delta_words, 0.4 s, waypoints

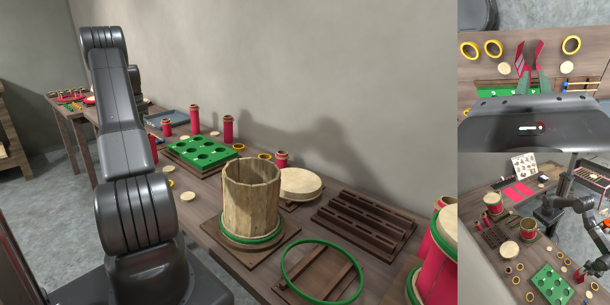R -378 398 1034, 1 100 0, -69 1 72, 19. Base. Camera 1401, -1 44 90, 100 2 0

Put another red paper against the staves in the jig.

R left 4 down 1 away 4 tipaway 0 B500500500
